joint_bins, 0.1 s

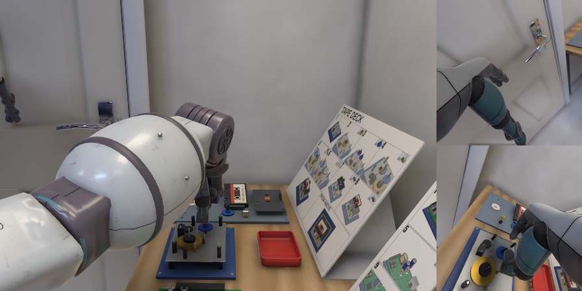R joints -17 43 31 108 63 -58 -21, 451 -602 875, 8 1 -100, 98 15 8, 14, tips 24 34 133, 26 82 136, 9 54 92. L joints 15 -13 -39 140 -33 -115 14, 412 -63 1054, 0 0 -100, -100 0 0, 119, tips 21 13 152, 30 -130 154, 6 -130 154. Torso joints 553. Camera -201 -844 1215, 92 30 -26, 31 -95 -1

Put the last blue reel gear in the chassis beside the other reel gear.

131 127 126 130 118 127 141 29 128 128 128 128 128 128 128 128 128 128 128 128 128 128 128 128 255 128 128 128 128 128 128 128 128 128 128
